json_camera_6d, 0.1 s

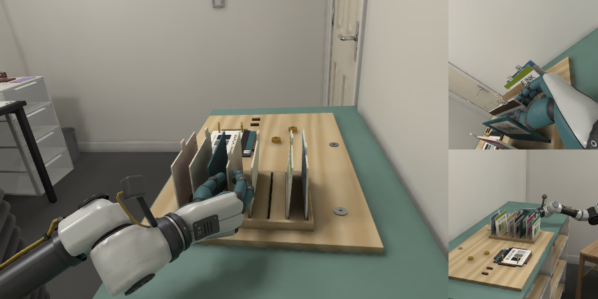R 6 51 569, 18 -43 88, 98 0 -20, 12, tips 15 34 124, 23 60 125, 6 61 125, -10 41 66, -21 39 60. Base. Camera 404, -9 -90 -43
{"arm": {"position": [0.006, 0.051, 0.569], "rotation": [-0.089, -0.902, -0.422, 0.980, -0.004, -0.198], "gripper": 0.012, "thumb": [0.015, 0.034, 0.124], "index": [0.023, 0.060, 0.125], "middle": [0.006, 0.061, 0.125], "ring": [-0.010, 0.041, 0.066], "little": [-0.021, 0.039, 0.060]}, "base": [0.000, 0.000, 0.000]}

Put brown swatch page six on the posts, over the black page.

{"arm": {"position": [0.006, 0.052, 0.569], "rotation": [-0.089, -0.903, -0.421, 0.980, -0.004, -0.199], "gripper": 0.006, "thumb": [0.015, 0.038, 0.124], "index": [0.023, 0.055, 0.125], "middle": [0.006, 0.056, 0.125], "ring": [-0.010, 0.041, 0.066], "little": [-0.021, 0.039, 0.060]}, "base": [0.000, 0.000, 0.000]}
